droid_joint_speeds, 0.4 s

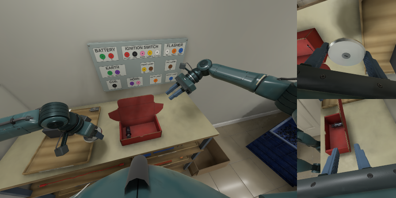R joints 85 45 -91 74 137 -72 -81, 525 -150 208, -13 75 -64, 99 17 0, 34. L joints 70 68 -84 133 65 -75 48, 374 231 120, 24 -8 -97, 32 95 0, 79. Torso joints 477. Base. Camera 113 -6 552, 75 -6 -66, -7 -100 0

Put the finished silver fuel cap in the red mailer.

[0.00, 0.00, 0.00, 0.00, 0.00, 0.00, 0.00, 0.69, 0.00, -0.86, 0.00, -0.32, -0.11, -0.26, 0.26, 0.37, 0.000, 0.000, 0.000, 0.000]
